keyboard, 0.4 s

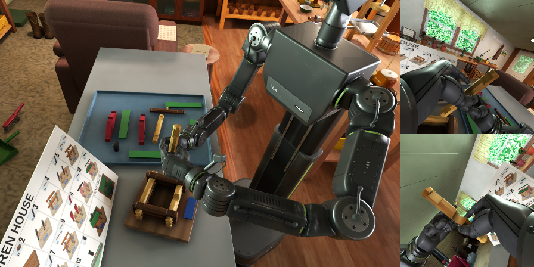R -20 608 483, 10 -33 -94, -98 -18 -4, 7, tips 13 26 105, 13 54 105, 5 38 53, -8 36 47, -18 35 43. L -13 568 478, -11 33 94, 98 17 6, 18, tips 13 -18 104, 13 -61 105, 5 -37 62, -8 -34 56, -18 -33 50. Base. Camera 861, 8 72 69, 99 -11 0

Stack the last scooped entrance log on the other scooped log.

R> x7 L> a1 f1 w4 x1
